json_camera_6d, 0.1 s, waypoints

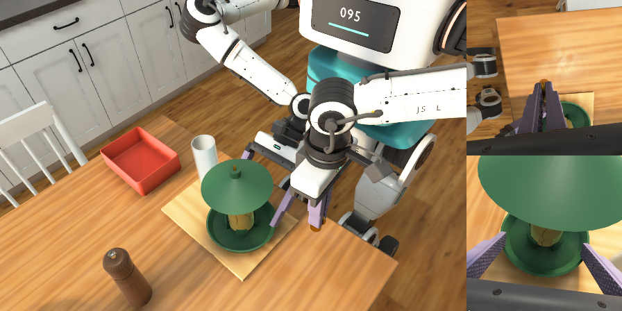R 46 119 802, -43 89 15, -72 -44 54, 128. L 158 116 634, 10 71 70, -64 58 -50, 6. Base. Camera 1450, -9 -70 -70
{"right": {"position": [0.046, 0.119, 0.802], "rotation": [-0.548, -0.126, -0.827, -0.716, -0.441, 0.542], "gripper": 0.128}, "left": {"position": [0.158, 0.116, 0.634], "rotation": [0.760, 0.404, -0.509, -0.643, 0.582, -0.498], "gripper": 0.006}, "base": [0.000, 0.000, 0.000]}

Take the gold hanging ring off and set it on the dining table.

{"right": {"position": [0.047, 0.123, 0.808], "rotation": [-0.559, -0.093, -0.824, -0.718, -0.441, 0.538], "gripper": 0.128}, "left": {"position": [0.165, 0.138, 0.652], "rotation": [0.774, 0.391, -0.497, -0.626, 0.591, -0.510], "gripper": 0.000}, "base": [0.000, 0.000, -0.001]}
